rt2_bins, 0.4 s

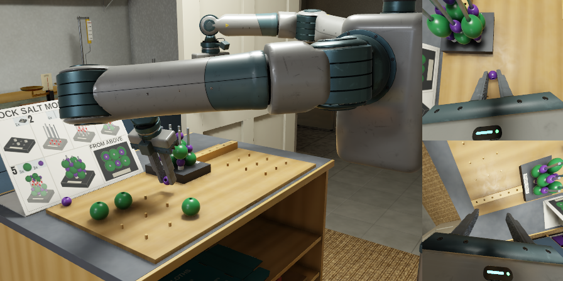R 750 -259 215, 0 0 -100, 42 91 0, 80. L 621 111 56, 7 -39 -92, -99 -17 0, 24. Base. Camera -219 942 502, 61 -75 -27, -78 -63 -2

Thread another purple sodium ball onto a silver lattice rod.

0 128 128 128 128 128 128 96 108 126 132 185 137 129 216 128 128 128
